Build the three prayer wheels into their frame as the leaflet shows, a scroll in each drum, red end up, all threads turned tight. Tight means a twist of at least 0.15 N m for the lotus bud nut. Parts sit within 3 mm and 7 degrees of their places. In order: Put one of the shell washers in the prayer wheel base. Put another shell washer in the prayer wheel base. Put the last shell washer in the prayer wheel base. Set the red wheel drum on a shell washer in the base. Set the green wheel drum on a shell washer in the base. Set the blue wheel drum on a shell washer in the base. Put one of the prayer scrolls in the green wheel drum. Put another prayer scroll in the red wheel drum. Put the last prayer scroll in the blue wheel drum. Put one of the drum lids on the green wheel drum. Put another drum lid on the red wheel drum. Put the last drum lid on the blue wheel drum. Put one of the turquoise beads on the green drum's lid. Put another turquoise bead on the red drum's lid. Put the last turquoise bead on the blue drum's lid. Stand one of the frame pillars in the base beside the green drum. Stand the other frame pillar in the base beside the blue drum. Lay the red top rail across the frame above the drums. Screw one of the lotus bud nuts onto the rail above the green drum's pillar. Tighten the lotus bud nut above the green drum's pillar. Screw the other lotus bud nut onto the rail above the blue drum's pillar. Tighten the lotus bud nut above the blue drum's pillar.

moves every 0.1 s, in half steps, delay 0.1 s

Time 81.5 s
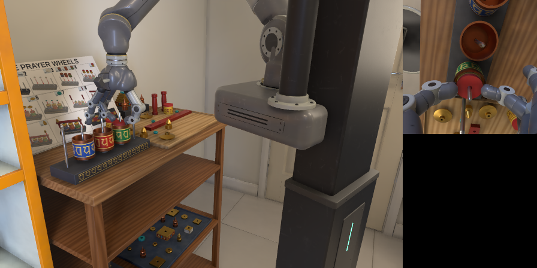C519 R438570478497600501407497537035t500469658i530595676m500528660r470594677e513437498

hold
R500498500
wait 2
Rt500503499m500495498
R500500500500498500500t500501500m500499500
Rt500498500m500502500
R500496500498496499500t500497500m500503500
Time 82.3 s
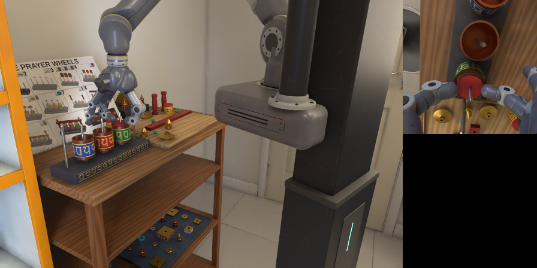C519 R438570478497600501407497537035t500469658i530595676m500528660r470594677e513437498

R500484500t500495500i500502499m500505500r500502499
R501468503500498500500i500514492m500505500r500516491
R495444511502492501500i500517491r500520488
R490428522500484500500i500516490r500520488
R482436543500468500500i500514491r500515490e528496516
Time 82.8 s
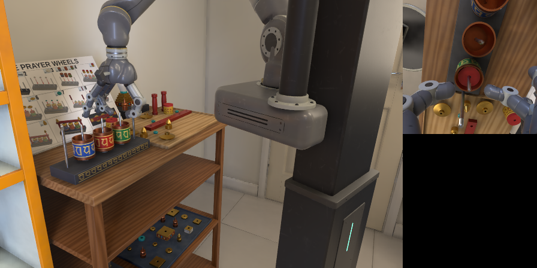C519 R437561480496600501405496531045t500465658i530609669m500533661r470610668e518433496

R474456562500452500500t500499500i500512491r500511492e517516533
R468484575498444499500i500510493e500534543
R466506578500442500500i500505495r500503497e488546547
R466522578500442500500r500503497e483552548
R466532578502442501500i500502498e478556545
